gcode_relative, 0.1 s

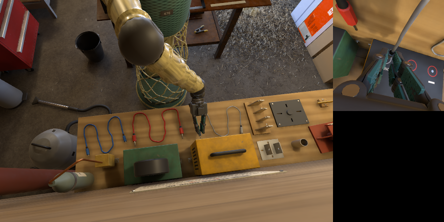R 720 51 74, 82 -10 -56, 11 99 -1, 13. Camera 890 -181 974, -33 9 -94, 25 97 0

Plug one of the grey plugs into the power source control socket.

G91 G1 X4.1 Y-0.5 Z-0.2 A0.0 B0.0 C0.3 S0.4
